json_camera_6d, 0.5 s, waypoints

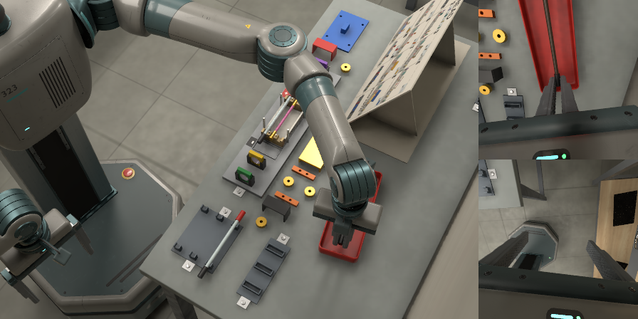R -358 225 1258, 5 51 86, -69 64 -34, 128. L 223 176 1370, 6 52 85, 93 28 -23, 11. Base. Camera 2198, -5 -51 -86
{"right": {"position": [-0.358, 0.225, 1.258], "rotation": [0.719, 0.576, -0.388, -0.693, 0.635, -0.341], "gripper": 0.128}, "left": {"position": [0.223, 0.176, 1.370], "rotation": [0.358, -0.808, 0.468, 0.932, 0.280, -0.230], "gripper": 0.011}, "base": [0.000, 0.000, 0.000]}

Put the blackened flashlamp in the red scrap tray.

{"right": {"position": [-0.358, 0.226, 1.258], "rotation": [0.719, 0.577, -0.388, -0.693, 0.635, -0.341], "gripper": 0.128}, "left": {"position": [0.226, 0.186, 1.390], "rotation": [0.349, -0.815, 0.462, 0.935, 0.274, -0.223], "gripper": 0.000}, "base": [0.000, 0.000, 0.000]}
